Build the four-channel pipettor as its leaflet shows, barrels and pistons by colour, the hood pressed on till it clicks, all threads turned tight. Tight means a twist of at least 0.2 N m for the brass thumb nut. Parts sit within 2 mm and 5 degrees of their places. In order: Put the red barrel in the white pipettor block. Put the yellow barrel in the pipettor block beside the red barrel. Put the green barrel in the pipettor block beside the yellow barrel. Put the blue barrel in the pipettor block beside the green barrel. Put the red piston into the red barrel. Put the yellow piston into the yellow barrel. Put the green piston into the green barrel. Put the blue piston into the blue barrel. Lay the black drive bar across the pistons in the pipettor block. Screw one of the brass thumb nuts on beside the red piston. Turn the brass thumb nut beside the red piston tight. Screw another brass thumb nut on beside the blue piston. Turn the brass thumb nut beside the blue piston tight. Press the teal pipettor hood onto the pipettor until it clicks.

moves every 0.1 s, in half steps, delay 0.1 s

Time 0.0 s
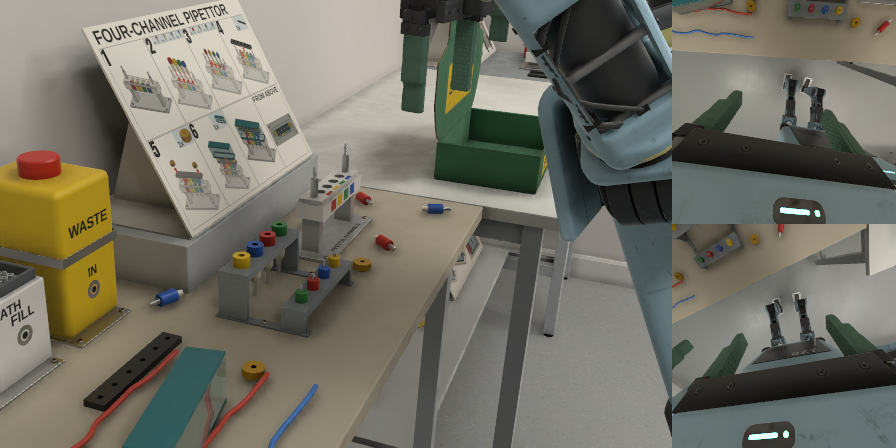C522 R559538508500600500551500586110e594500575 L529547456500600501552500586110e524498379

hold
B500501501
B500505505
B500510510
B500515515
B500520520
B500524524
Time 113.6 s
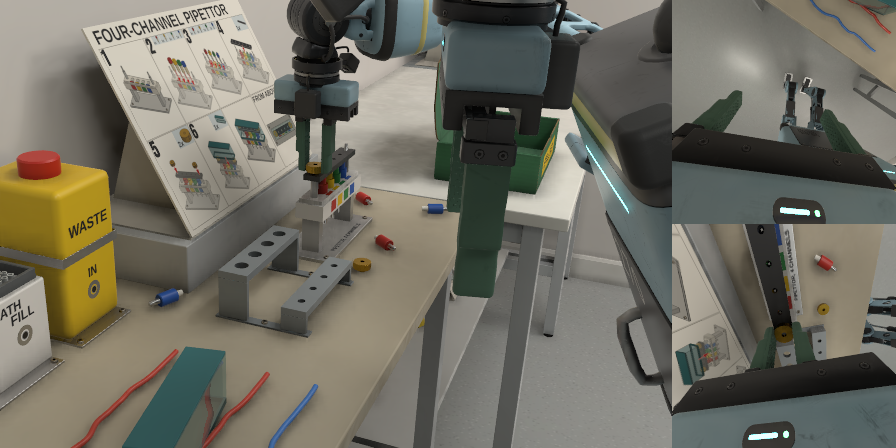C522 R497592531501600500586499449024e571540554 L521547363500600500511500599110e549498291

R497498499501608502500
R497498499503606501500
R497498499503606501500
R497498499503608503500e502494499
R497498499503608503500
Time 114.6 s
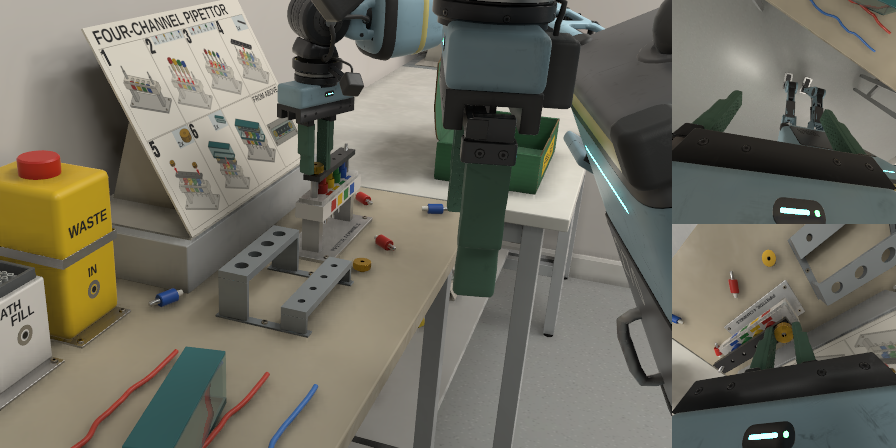C522 R497592531500600500419500441024e571539553 L521547363500600500511500599110e549499291

R497498499501610502500
R499498498500610500500
R499498498500602500500e499492498
R498500501500566500500
R498500501
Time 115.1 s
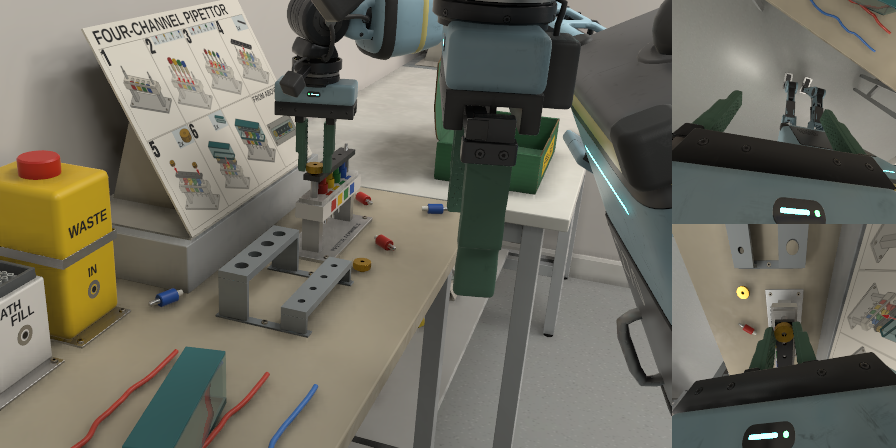C522 R497592531500600500404500529025e571538553 L521547363500600500511500599110e549499291

hold
hold
R498500501500522500500
R498500501503538501500
R498500501503528501500
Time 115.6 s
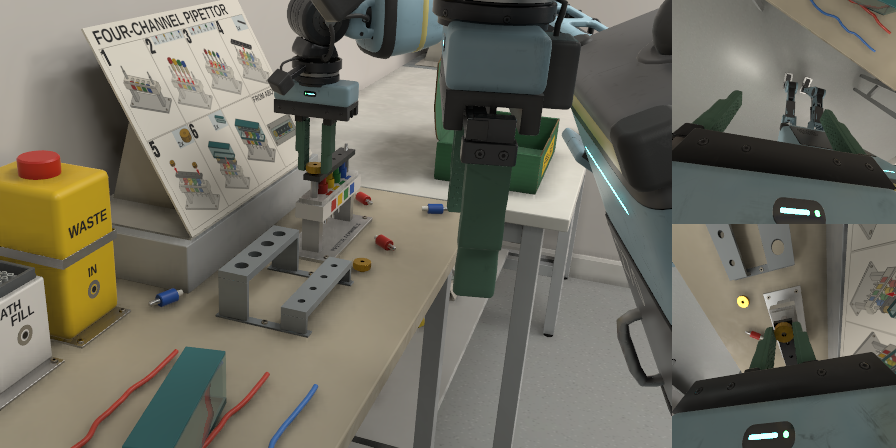C522 R497592531500600500410500543024e571538553 L521547363500600500511500599110e549499291

R498500501500510500500
hold
hold
R498500501500520500500
R498500501500536500500
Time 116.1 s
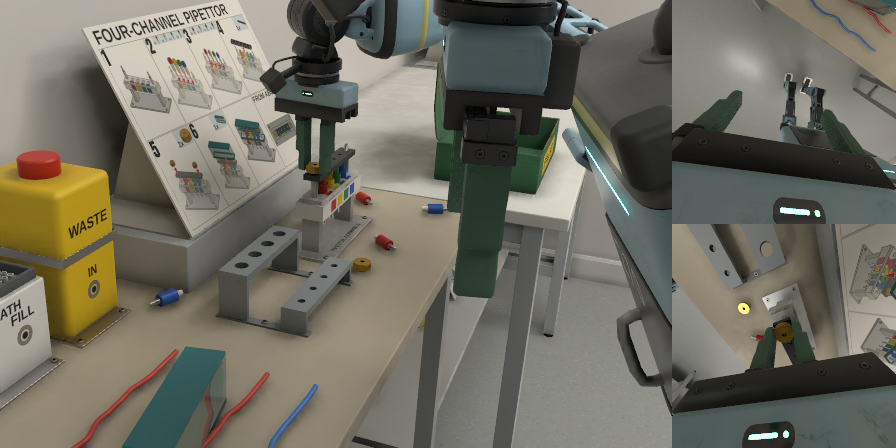C522 R497592531500600500414500551024e571538553 L521547363500600500511500599110e549499291

R498500501500530500500
hold
hold
R500500500500502500516
hold
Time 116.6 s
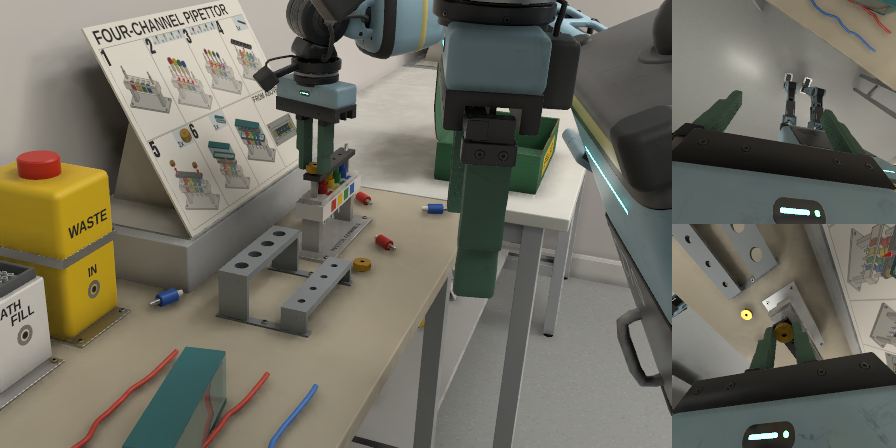C522 R497592531500600500423500564024e570538553 L521547363500600501511500599110e549499291

hold
hold
R500496500
R502474499500492500500
R505454496500480500506
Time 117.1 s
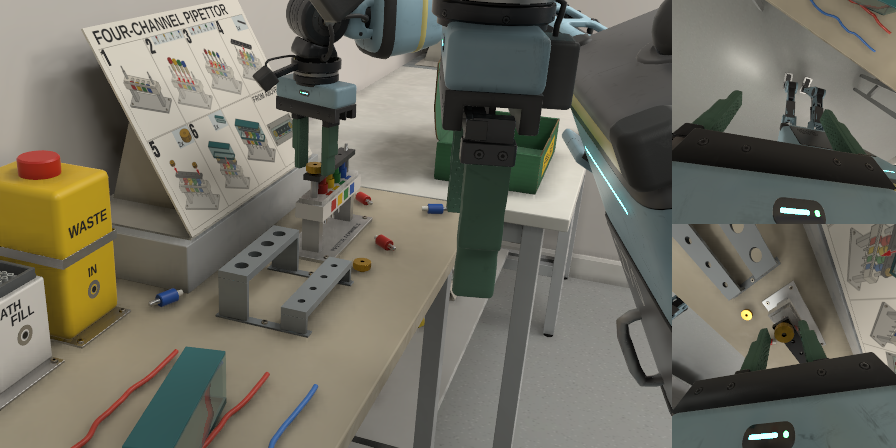C522 R497590531500600500422500563040e571538553 L521547363500600500511500599110e549499291

R511458491500454500500
R518478485500428500500e512498503
R523490483500412500500e512500503
R523496483499410498500e515502504
R523502483499412498500e515504504
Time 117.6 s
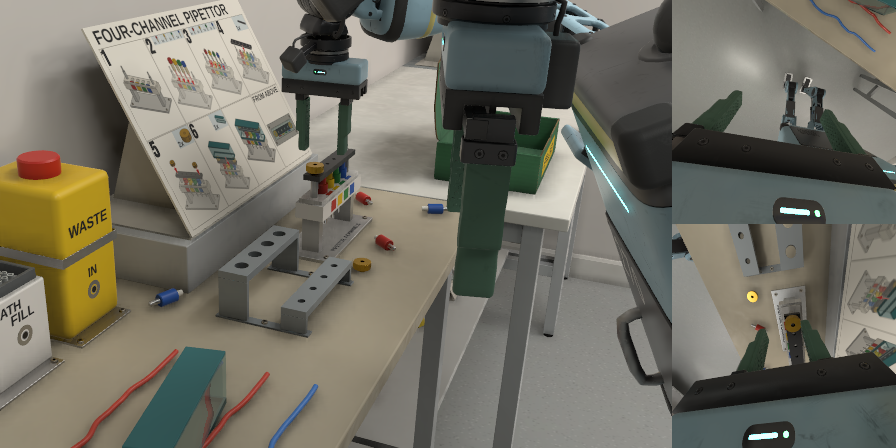C522 R502584527500600500400500504046e573537554 L521547363500600500511500599110e549498291

R523504483499410498500
R523510483498412501500
R523522483497412499500
R523536483499410498500
R523546483500410500500
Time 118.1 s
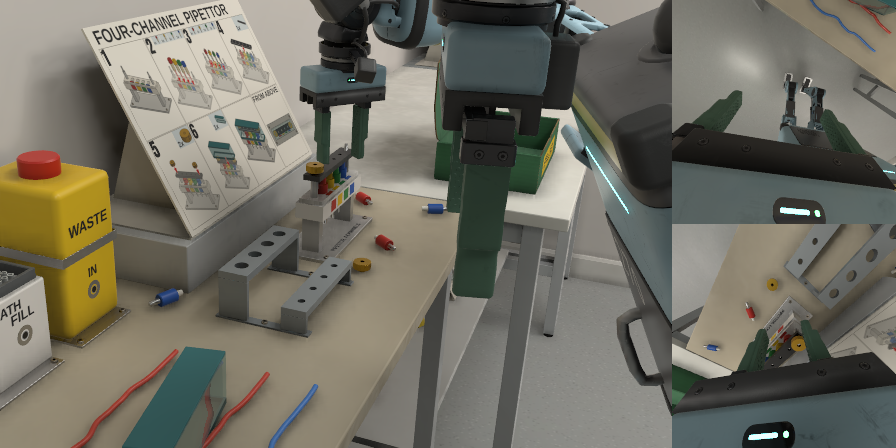C522 R507587523500600500424500435046e577541555 L521547363500600501511500599110e549499291

R523552483500412500500
R522554481500412500500e514512502
R522560481499412498500
R521564484497416499500
R517574488498434501500
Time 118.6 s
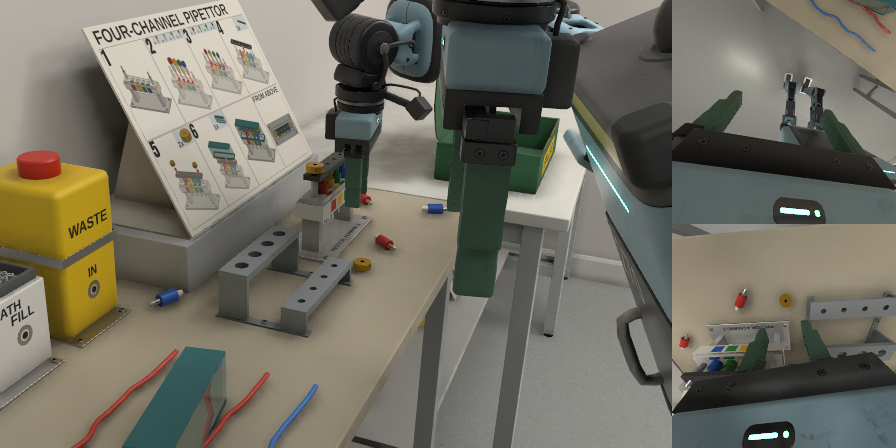C522 R513602518500600500496500400046e580545556 L521547363500600501511499599110e549498291

R512574492500460500500
R507558497500480500500
R502534499
R500516500
hold
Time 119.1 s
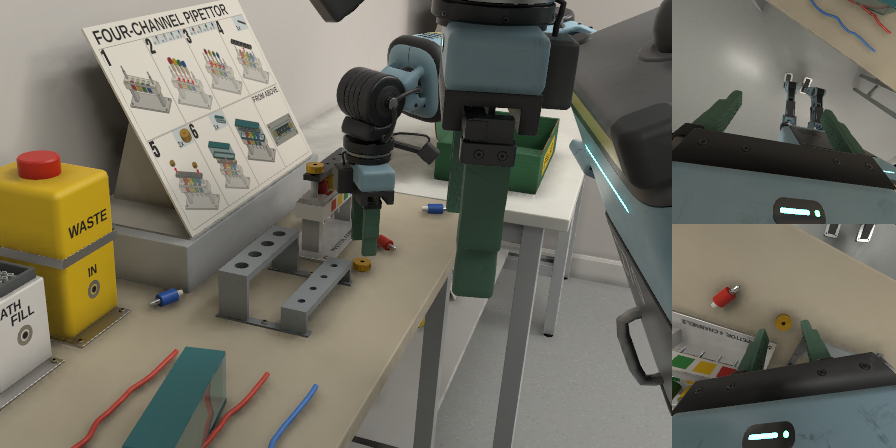C522 R515617517500600500523500403046e580548556 L521547363500600500511500599110e549498291

hold
hold
hold
R498518501
R498534501
R500536500
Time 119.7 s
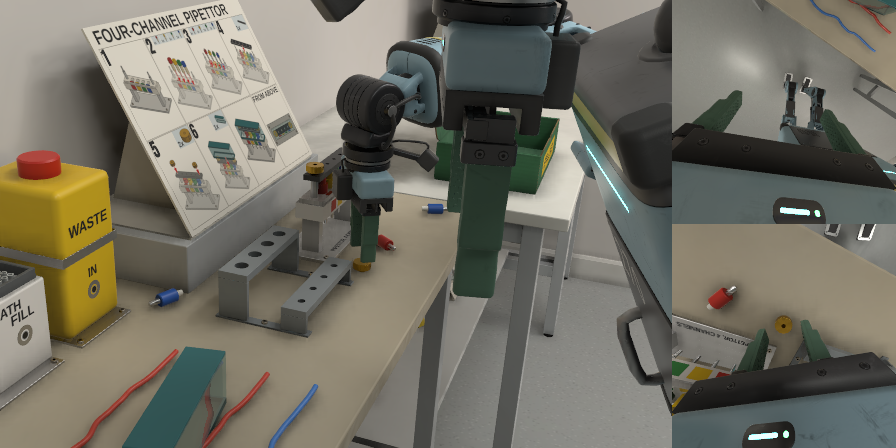C522 R515620517500600500522500403046e579549556 L521547363500600500511500599110e549498291

R500526500
R500512500
R500504500
hold
R500500500500500500460
R500500500500500500460
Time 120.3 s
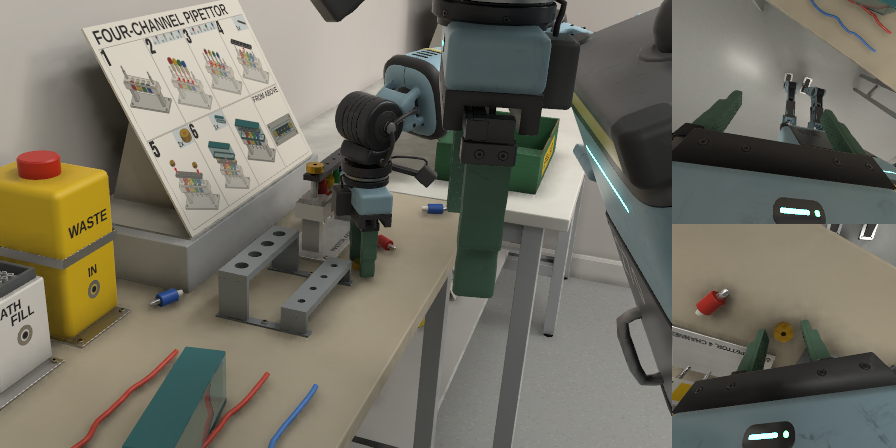C522 R515624517500600500522500402046e579549556 L521547363500600500511500599110e549498291

R500500500500500500460
R500500500500500500471
hold
hold
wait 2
R500472500e501486502
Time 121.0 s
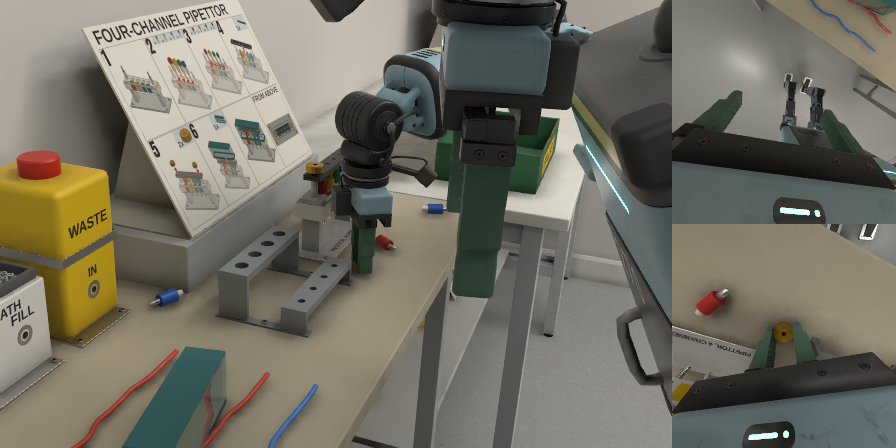C522 R515624517500600500522500402024e579549556 L521547363500600500511500599110e549498291

R498442501500498500500e509484500
R498414505500488500500
R498402514499474498500
R494402531499450498500
R492412545500426500500
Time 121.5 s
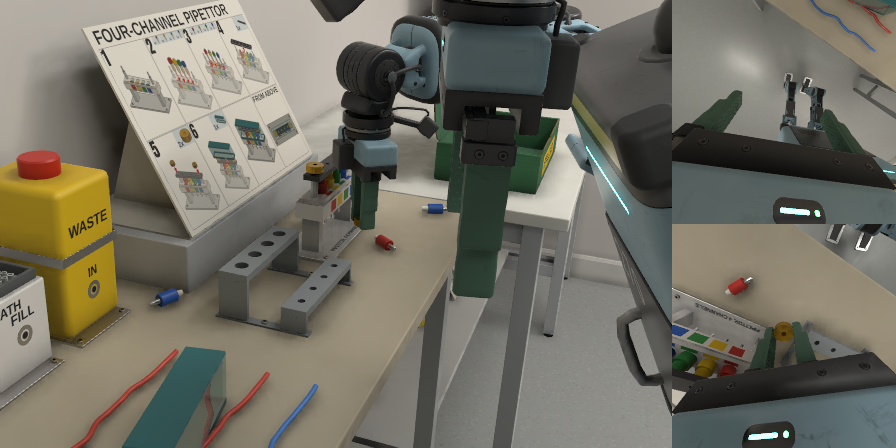C522 R514602520500600500542500409024e583546556 L521547363500600501511500599110e549499291

R493422552500412500500
R494430553501408497500
R494442549501416497500
R493454543500424500500
R493472538500432500500
